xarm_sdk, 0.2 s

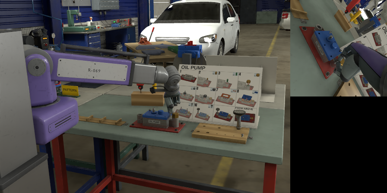R 578 -322 84, 4 -12 -99, 92 39 -1, 0, tips 17 37 104, 20 55 103, 7 33 73, -8 29 66, -17 31 59. Base. Camera -799 -708 563, 90 34 -27, 34 -94 -3
arm.set_servo_cartesian([578.5, -321.8, 84.3, -179.3, 7.3, 112.8])
arm.set_gripper_position(0)
arm.move_thumb(17.4, 37.4, 104.3)
arm.move_index(19.5, 55.5, 103.5)
arm.move_middle(6.7, 33.1, 73.5)
arm.move_ring(-8.0, 29.4, 66.5)
arm.move_little(-17.2, 30.8, 59.1)
base.move(0.0, 0.0, 0.0)

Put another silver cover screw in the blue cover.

arm.set_servo_cartesian([585.9, -263.5, 92.6, -179.8, 5.3, 118.7])
arm.set_gripper_position(1)
arm.move_thumb(17.6, 40.5, 102.0)
arm.move_index(19.8, 50.8, 100.5)
arm.move_middle(6.6, 33.1, 74.1)
arm.move_ring(-8.3, 29.5, 65.1)
arm.move_little(-16.3, 30.9, 59.4)
base.move(0.0, -0.2, 0.0)
